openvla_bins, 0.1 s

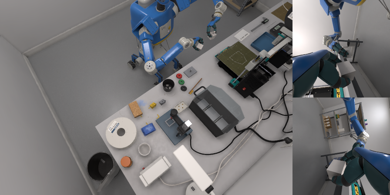R 465 -446 1396, 65 39 65, 48 -88 5, 39, tips 15 16 124, 21 71 125, 4 71 125. L 573 -542 1385, 24 89 39, 86 -38 34, 38, tips 15 -19 124, 21 -70 125, 4 -73 125. Base. Camera 1897, -3 -40 -92

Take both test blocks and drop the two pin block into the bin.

125 137 142 132 132 129 65 128 128 128 128 128 128 128 128 128 122 131 145 123 123 127 62 128 128 128 128 128 128 128 128 128 128 128 128
